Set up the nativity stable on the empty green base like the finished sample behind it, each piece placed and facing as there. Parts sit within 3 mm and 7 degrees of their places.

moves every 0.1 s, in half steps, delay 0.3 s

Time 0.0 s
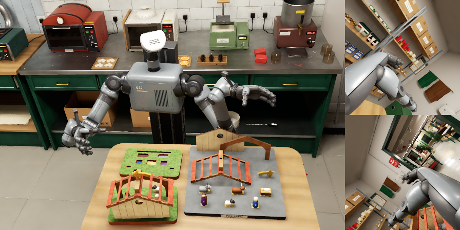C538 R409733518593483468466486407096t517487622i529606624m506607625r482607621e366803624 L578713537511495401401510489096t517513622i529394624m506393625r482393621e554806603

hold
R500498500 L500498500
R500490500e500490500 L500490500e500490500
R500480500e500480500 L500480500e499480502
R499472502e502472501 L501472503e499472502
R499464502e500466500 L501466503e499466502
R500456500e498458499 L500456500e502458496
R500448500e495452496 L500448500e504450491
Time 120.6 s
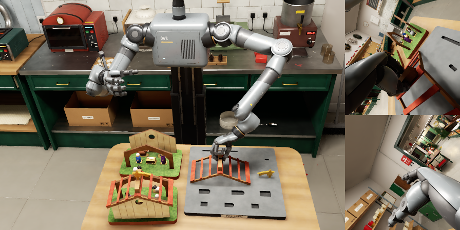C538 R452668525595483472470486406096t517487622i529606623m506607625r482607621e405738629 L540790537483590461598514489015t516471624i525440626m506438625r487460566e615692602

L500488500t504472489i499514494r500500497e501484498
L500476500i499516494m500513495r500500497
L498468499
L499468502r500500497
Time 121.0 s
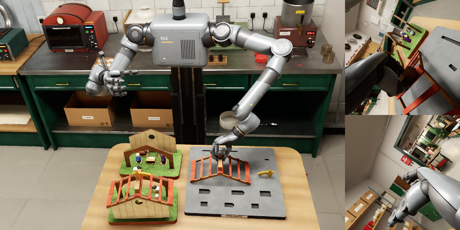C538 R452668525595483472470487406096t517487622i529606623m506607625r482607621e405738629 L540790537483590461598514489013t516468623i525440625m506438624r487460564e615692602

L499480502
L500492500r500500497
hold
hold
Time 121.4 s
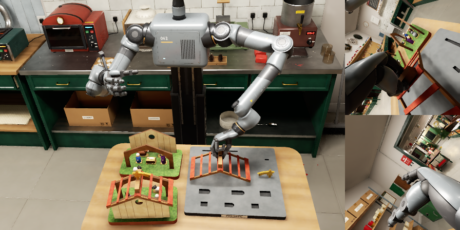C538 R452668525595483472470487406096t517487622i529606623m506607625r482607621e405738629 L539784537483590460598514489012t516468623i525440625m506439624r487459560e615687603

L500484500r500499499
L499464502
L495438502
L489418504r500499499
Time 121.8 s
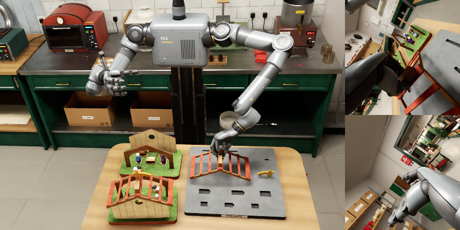C538 R452668525595483472470487406096t517487622i529606623m506607625r482607621e405738629 L540784537483590461598514489012t516468623i525440625m506439624r487459558e615687603

L479406503e505444518
L465406504498500499500e500446513
L449412505497500501500
L437420508
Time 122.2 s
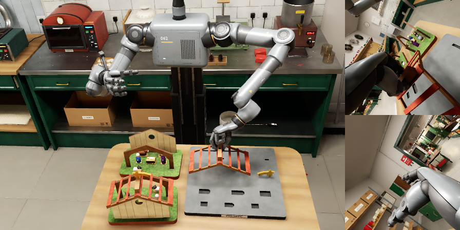C538 R452668525595483472470487406096t517487622i529606623m506607625r482607621e405738629 L538772537483590460598514489012t516468623i525440625m506439624r487458557e617679606

L425432509497500501500
L416444510
L406456512497502501500
L402466516496502500500
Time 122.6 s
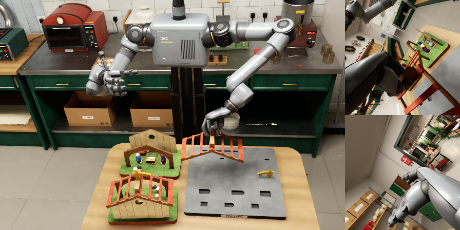C538 R452668525595483472470487406096t517487622i529606623m506607625r482607621e405738628 L528753538483590459598514489012t516468623i525440625m506439624r487458557e616670607

L401478522496500500500
L402484530495500502500
L404494537
L407502543495502502500
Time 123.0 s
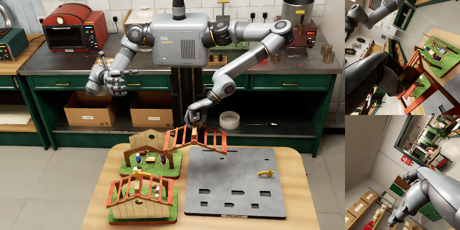C538 R452668525595483472470487406096t517487622i529606623m506607625r482607621e405738629 L509743541483589458598513487012t516468623i525440625m506439624r487458557e612670600

L412514547
L415522551495500502500
L419530555495500502500
L425534558496502500500
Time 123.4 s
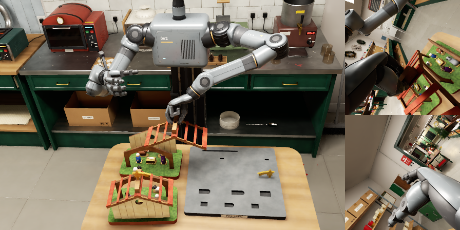C538 R452668525595483472470487406096t517487622i529606623m506607625r482607621e405738629 L486742550482587455598513486012t516468623i525440625m506439624r487458557e601685586

L430540556496502500500
L436544552
L446552545497500501500
L454556536497502501500
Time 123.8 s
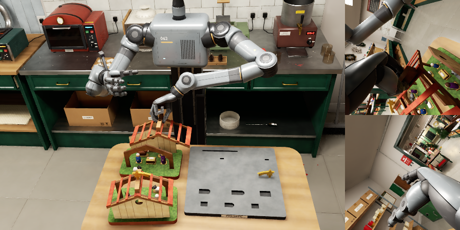C538 R452668525595483472470487406096t517487622i529606623m506607625r482607621e405738629 L471748560482586453598513486012t516468623i525440625m506439624r487458557e592698581

L472550522
L489538510
L498522504e497510505
L501506503
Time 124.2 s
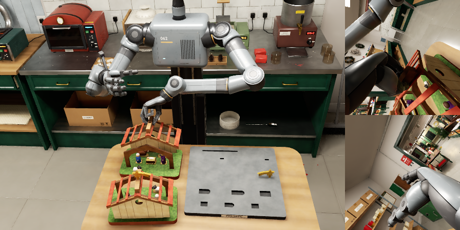C538 R452668525595483472470487406096t517487622i529606623m506607625r482607621e405738629 L458760570481585451598513485012t516468623i525440625m506439624r487458557e579716580

hold
hold
L497500496498500499500
L495502496
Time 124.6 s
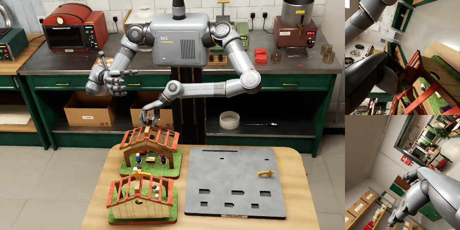C538 R452668525595483472470486406096t517487622i529606623m506607625r482607621e405737629 L457764571481585451598513485012t516468623i525440625m506439624r487458557e578717581

L497508496
L501512498
L501516498
L501516498
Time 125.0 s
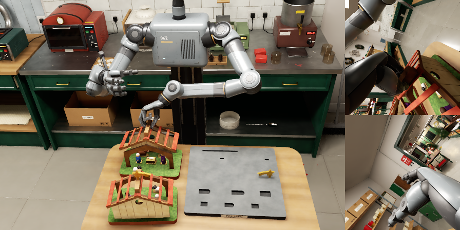C538 R452668525595483472470487406096t517487622i529606623m506607625r482607621e405738629 L456764570481585451598513485012t516468623i525440625m506439624r487458557e578717581

L499512493
L498504490
L499500488502500501500
L498500490504500500500
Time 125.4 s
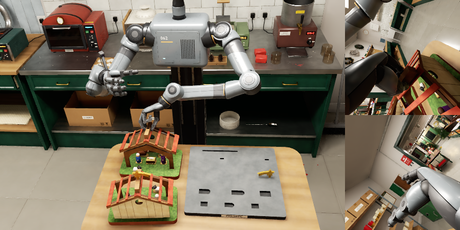C538 R452668525595483472470487406096t517487622i529606623m506607625r482607621e405738629 L457767570481585451598513485012t516468623i525440625m506439624r487458557e577719582

L500502491507500499500
L501502494507500499500
L500504496507500499500
L499504497507500499500
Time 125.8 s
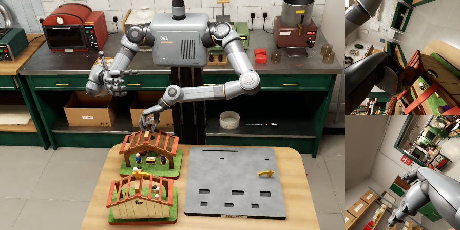C538 R452668525595483472470487406096t517487622i529606623m506607625r482607621e405738629 L456768567481586452598513485012t516468623i525440625m506439624r487458557e577718581

L500504500507500499500
L501504503
L501506503
L501506503
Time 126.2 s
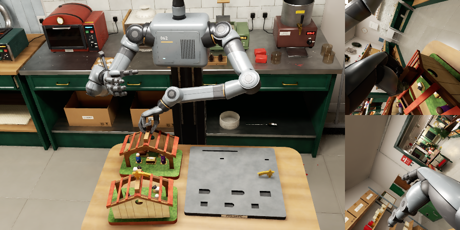C538 R452668525595483472470487406096t517487622i529606623m506607625r482607621e405738629 L456769566482588457598513485012t516468623i525440625m506439624r487458557e576717580

hold
hold
hold
Lt503480493i499512495m500510495
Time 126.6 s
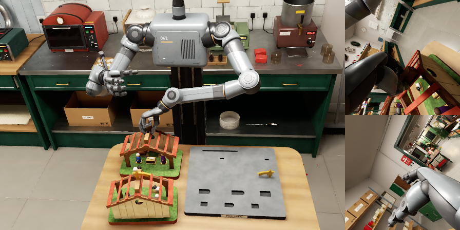C538 R452668525595483472470487406096t517487622i529606623m506607625r482607621e405738629 L456770567482589458598513486012t516468623i525440625m506439624r487458557e576717580

Lt501493498i500504499m500503499
Lt500501500i500499500m500499500
Lt500501500i500499500m500499500
Lt500501500i500498500m500498500
Lt500502500i500498500m500498500
Lt500505500i501493500m500494500r500501502
Lt500508500i501491500m500492500r500501505
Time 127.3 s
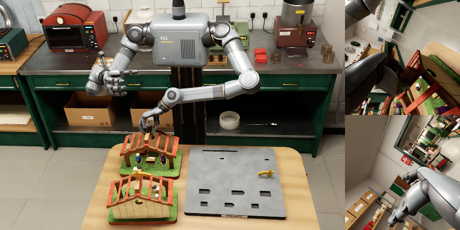C538 R452668525595483472470487406096t517487622i529606623m506607625r482607621e405738629 L456770567482589458598513486017t516470623i525438625m506437625r487458557e576717580

Lt500506500m500494500r500502506
L500500500i500497500r500501506
Lr500501505
hold
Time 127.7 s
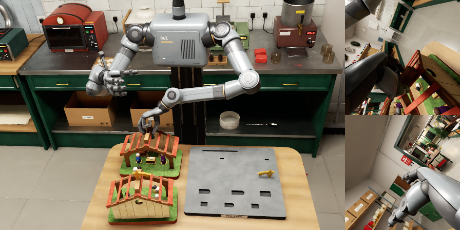C538 R452668525595483472470487406096t517487622i529606623m506607625r482607621e405738629 L456770567482589458598513486031t516477623i526429625m506429625r487459561e576717580

L500498500t501500500r500500502
L500482500
L503462499
L512436497502496501500
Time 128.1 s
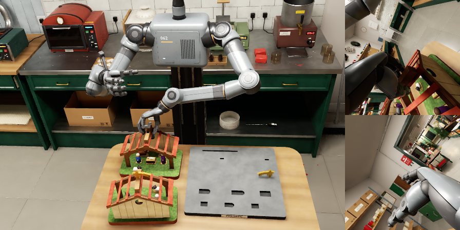C538 R452668525595483472470487406096t517487622i529606623m506607625r482607621e405738629 L456770567482589458598513486033t516478623i526429625m506429625r487460566e576717580

L528416493505492503500t500498500i500504500m500503500e532444488
L554420483510484507500t500495500i500505500m500505500e557444505
L578438475514476509500
L598466470515472509500t500499500m500501500
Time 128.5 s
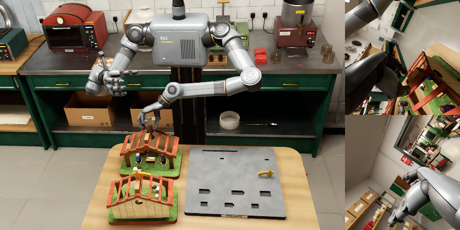C538 R452668525595483472470487406096t517487622i529606623m506607625r482607621e405738629 L458760566482589459598514488033t517478623i526429625m506429625r487460566e578712578

L605488469517470510500t500494499i500504499m500503499r500500499
L606506468517470510500t499500500i500501500m500501500r500500501
L601520468517470510500t500496499i500502499m500503499r500500499
L598528469517468510500t500501500i500498500m500499500r500500501
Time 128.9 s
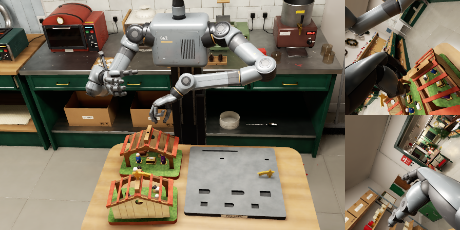C538 R452668525595483472470487406096t517487622i529606623m506607625r482607621e405737629 L475749561483592465598520507024t517474623i525434625m506433625r487460566e593703583

L600534469515468509500
L601536468515470509500t500502501
L601538468515472509500
L599538467515470509500
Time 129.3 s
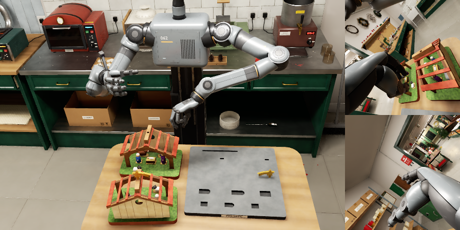C538 R452668525595483472470487406096t517487622i529606623m506607625r482607621e405737629 L500755553483595474590526534021t517472623i525435624m506434624r487460567e614698602

L598538469517470510500
L598538469517470510500
L601538468515470509500
L600538469515470509500
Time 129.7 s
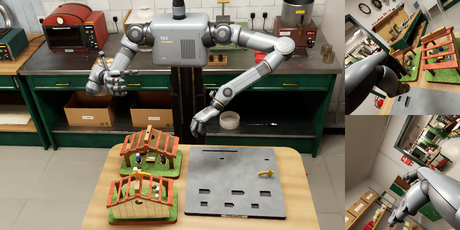C538 R452668525595483472470486406096t517487622i529606623m506607625r482607621e405737629 L519762548481596481580527554023t517473624i525434625m506434624r487460567e620694612

L600538469515472509500
L598538469515472509500
L599540467515470509500
L598538469515470509500
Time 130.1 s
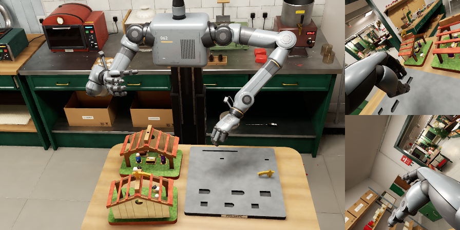C538 R452668525595483472470486406096t517487622i529606623m506607625r482607621e405737629 L540770541477597488564524573023t517473624i525434625m506434624r487460567e623691620

L598538470515472509500
L593538471515472509500
L591538470516472508500
L590538472515474507500
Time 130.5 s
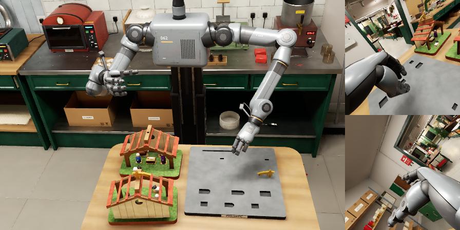C538 R452668525595483472470487406096t517487622i529606623m506607625r482607621e405737629 L561778534471596494546519587023t517473624i525434625m506434624r487460567e624689623

L588538472512474508500
L582540476512476508500
L575540477513478506500
L555536481509484504500
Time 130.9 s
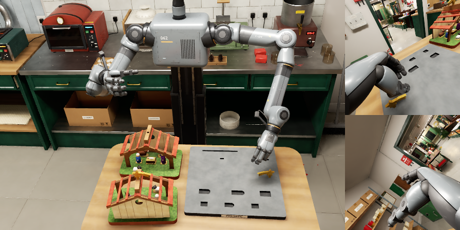C538 R452668525595483472470487406096t517487622i529606623m506607625r482607621e405737629 L581786528466594499526511596023t517473624i525434625m506434624r487460567e623687618

L534532489505490503500
L515518496
hold
hold
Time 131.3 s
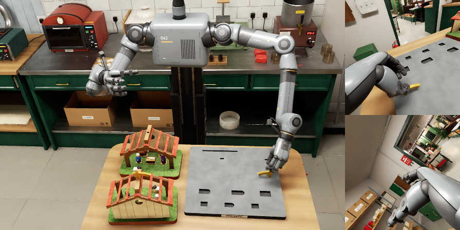C538 R452668525595483472470487406096t517487622i529606623m506607625r482607621e405737629 L594795524461592501512504599023t517473624i525434625m506434624r487460567e620691612

hold
L502510501
L504520502
L503532504
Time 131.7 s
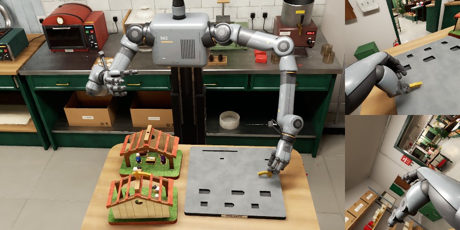C538 R452668525595483472470486406096t517487622i529606623m506607625r482607621e405737629 L595796524461592501511504599023t517473624i525434625m506434624r487460567e619692611

L501536503498502499500
L500532500
L500522500
L500512500
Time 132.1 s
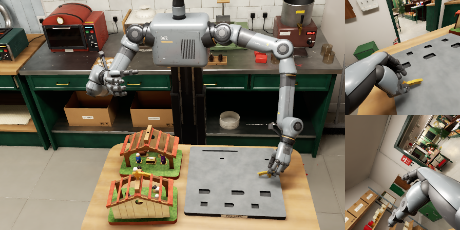C538 R452668525595483472470487406096t517487622i529606623m506607625r482607621e405737629 L596801524461592501511504599023t517473624i525434625m506434624r487460567e619695610

hold
hold
L499500502t500496500i500502500m500502500
Lt500494500i500505500m500504500
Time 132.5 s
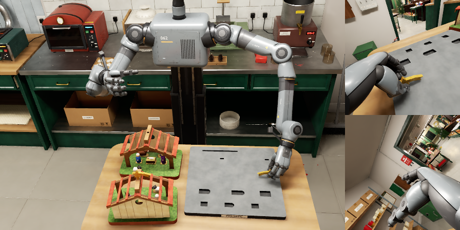C538 R452668525595483472470487406096t517487622i529606623m506607625r482607621e405737629 L596805524461592501512504599023t517473624i525434625m506434624r487460567e618700610

Lm500504500
Lt500495500i500505500m500504500
Lt500495500i500505500m500504500
Lt500495500i500505500m500504500
Lt500500499i500505500m500504500
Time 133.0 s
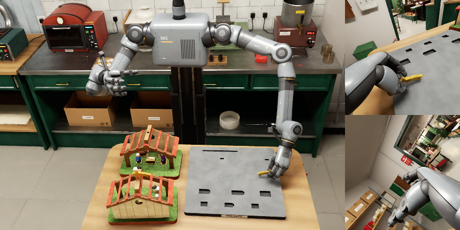C538 R452668525595483472470487406096t517487622i529606623m506607625r482607621e405737629 L596805524461592501512504599015t517468624i525438625m506437624r487460567e618700610

Lt500501500i499505500m500504500
Li500500499m500504500
Lm500505500
Lm500505500
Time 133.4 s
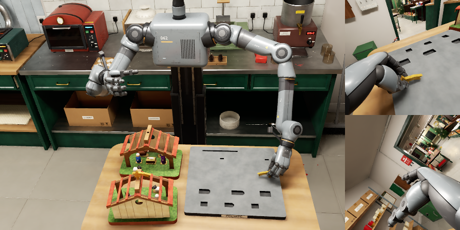C538 R452668525595483472470486406096t517487622i529606623m506607625r482607621e405737629 L596805524461592501512504599007t517465624i524442625m506442624r487460567e618700610

Lt501494499i500503500m500501500
Lt501489497i499506499m500502498r500500498
Lt502484495i499508498m500504496r500500497
L500498500t501486495m500506496
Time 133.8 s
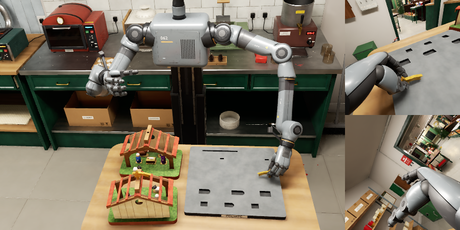C538 R452668525595483472470487406096t517487622i529606623m506607625r482607621e405737629 L596805524461592501512504599007t517467624i524443624m506446625r487460567e618700610

L500488500i499508498r500500497
L500476500r500500497
L500470500r500500497
L502470501
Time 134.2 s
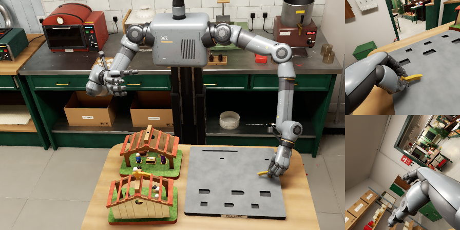C538 R452668525595483472470487406096t517487622i529606623m506607625r482607621e405737629 L596805524461592501512504599003t517464623i524444625m506445624r487460564e618699610

L502480501r500500497
hold
hold
Lr500499498
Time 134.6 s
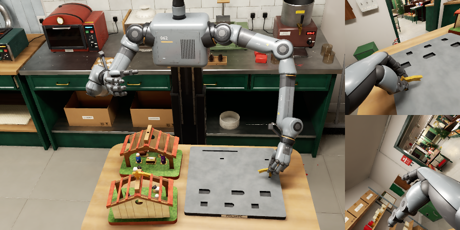C538 R452668525595483472470486406096t517487622i529606623m506607625r482607621e405737629 L596799524461592500512504599003t516465623i524445625m506445624r487460561e619695611

L498498499
L488488503
L474474508r500499499
L449464516
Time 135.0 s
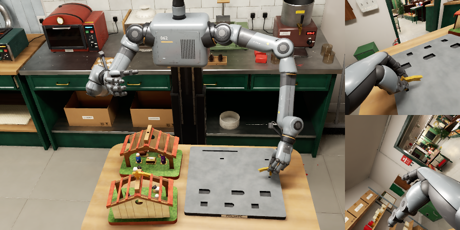C538 R452668525595483472470487406096t517487622i529606623m506607625r482607621e405737629 L596799524461592501512504599003t516465623i524445625m506445624r487460558e619695611

L425460520501500503500
L409462526
L401462529
L401462529499500502500
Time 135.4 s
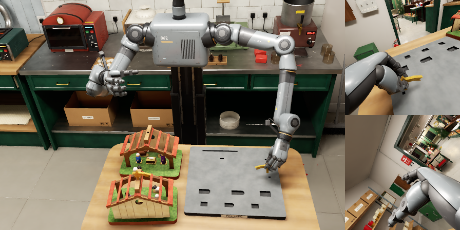C538 R452668525595483472470487406096t517487622i529606623m506607625r482607621e405737629 L588793526461592501512504599003t516465623i524445625m506445624r487458557e622691616

L401462527498500504500
L402464525e502524519
L400464524e497524505
L398466525500500504500
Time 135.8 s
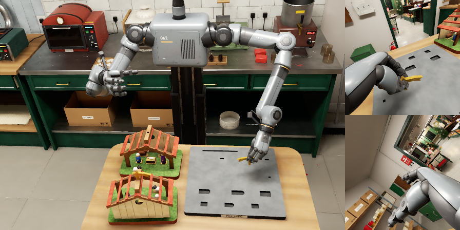C538 R452668525595483472470486406096t517487622i529606623m506607625r482607621e405737629 L567785532460592501512504599003t516465623i524445625m506445624r487458557e624697625

L399468528
L401468529498502504500
L401466527
L400468526499500502500t502487496i499508496m500506498r500499500
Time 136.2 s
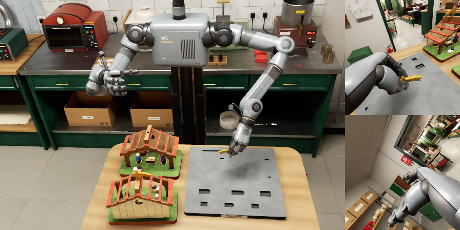C538 R452668525595483472470486406096t517487622i529606623m506607625r482607621e405737629 L549779537459591500511505599003t516465623i524445625m506445624r487458557e624701626

L399468528501500503500e471554473
L399468528e464554468
L399468528499500502500e457556465
L399466528498500504500
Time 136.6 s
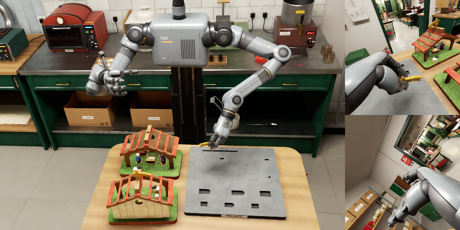C538 R452668525595483472470486406096t517487622i529606623m506607625r482607621e405738629 L525771544457590500511506599003t516465623i524445625m506445624r486458557e618715622

L401466529
L401468527
L403470528499502502500e427546453
L404472526e424538454
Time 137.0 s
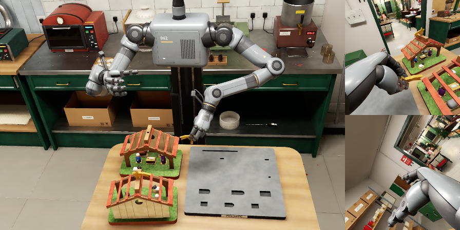C538 R452668525595483472470487406096t517487622i529606623m506607625r482607621e405737629 L503764550455589499511506599003t516465623i524445624m506445625r486457557e607728615

L407474525501500503500e419534456
L409474526e416528459
L410476527499500502500e415524465
L411480525498500504500e415518469
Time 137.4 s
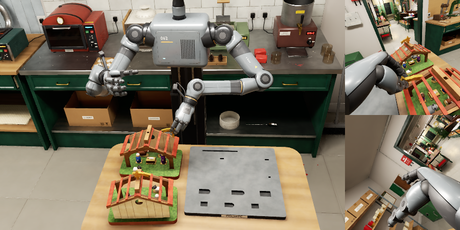C538 R452668525595483472470487406096t517487622i529606623m506607625r482607621e405738629 L482757556454589499511507599003t516465623i524445624m506445625r486457557e590737605

L419486522e421512476
L439496518e441508486
L459506512
L481508507
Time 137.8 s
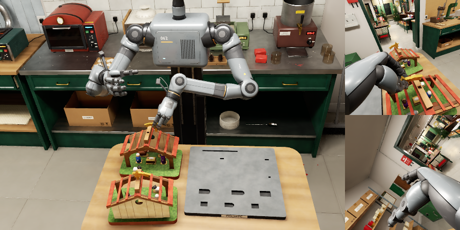C538 R452668525595483472470487406096t517487622i529606623m506607625r482607621e405738629 L465753561453588499511507599003t516465623i524445624m506445625r486457557e576740599

hold
hold
hold
L501504498499500497500
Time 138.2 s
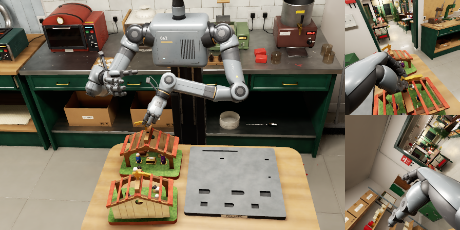C538 R452668525595483472470487406096t517487622i529606623m506607625r482607621e405738629 L455753564452588499511507599003t516465623i524445624m506445625r486457557e567742597

L502506496501500494500
L504506497501500489500
L504506497501500489500
hold
